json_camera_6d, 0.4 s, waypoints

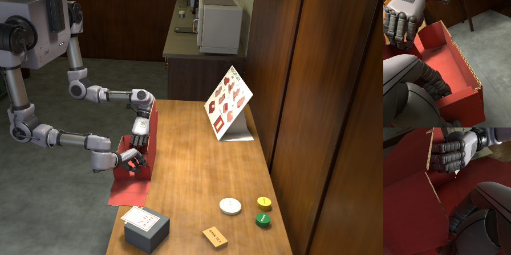R -225 176 1572, 58 62 52, 18 -73 66, 0, tips 15 38 123, 21 50 124, 5 52 124, -11 55 121, -28 49 109. L -283 82 1763, -30 84 45, -4 -48 88, 26, tips 16 -27 123, 22 -66 124, 5 -70 124, -13 -74 122, -33 -69 109. Base. Camera 1763, 5 -87 -49
{"right": {"position": [-0.225, 0.176, 1.572], "rotation": [-0.793, 0.295, 0.533, 0.176, -0.726, 0.665], "gripper": 0.000, "thumb": [0.015, 0.038, 0.123], "index": [0.021, 0.050, 0.124], "middle": [0.005, 0.052, 0.124], "ring": [-0.011, 0.055, 0.121], "little": [-0.028, 0.049, 0.109]}, "left": {"position": [-0.283, 0.082, 1.763], "rotation": [-0.952, -0.247, -0.180, -0.041, -0.480, 0.876], "gripper": 0.026, "thumb": [0.016, -0.027, 0.123], "index": [0.022, -0.066, 0.124], "middle": [0.005, -0.070, 0.124], "ring": [-0.013, -0.074, 0.122], "little": [-0.033, -0.069, 0.109]}, "base": [0.000, 0.000, 0.000]}

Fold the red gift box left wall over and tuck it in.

{"right": {"position": [-0.227, 0.178, 1.574], "rotation": [-0.797, 0.289, 0.530, 0.177, -0.728, 0.663], "gripper": 0.000, "thumb": [0.021, 0.060, 0.114], "index": [0.019, 0.029, 0.113], "middle": [0.005, 0.046, 0.121], "ring": [-0.012, 0.052, 0.120], "little": [-0.029, 0.049, 0.109]}, "left": {"position": [-0.284, 0.084, 1.767], "rotation": [-0.942, -0.264, -0.208, -0.038, -0.530, 0.847], "gripper": 0.000, "thumb": [0.016, -0.046, 0.118], "index": [0.022, -0.057, 0.122], "middle": [0.005, -0.062, 0.123], "ring": [-0.013, -0.070, 0.121], "little": [-0.032, -0.064, 0.109]}, "base": [0.000, 0.000, 0.000]}
